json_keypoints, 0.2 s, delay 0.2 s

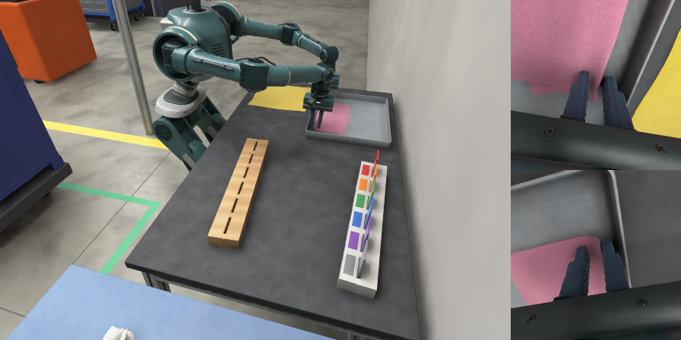R 535 -81 22, 0 0 -100, -100 0 0, 17. L 538 133 21, 1 0 -100, -100 0 -1, 17. Base. Camera 615 -1196 654, -22 75 -62, 96 28 0
{"right": {"points": [535.2, -80.8, 141.9, 553.0, -81.1, 21.8, 516.3, -80.9, 22.0]}, "left": {"points": [537.2, 132.8, 140.8, 519.8, 133.4, 20.7, 557.1, 133.3, 21.1]}, "base": [0.0, 0.0, 0.000]}

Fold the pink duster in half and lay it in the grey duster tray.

{"right": {"points": [535.4, -80.8, 147.3, 556.7, -81.0, 27.2, 512.3, -80.8, 27.5]}, "left": {"points": [537.1, 132.6, 146.1, 516.5, 133.1, 25.9, 560.2, 133.0, 26.3]}, "base": [-0.2, -0.1, 0.000]}
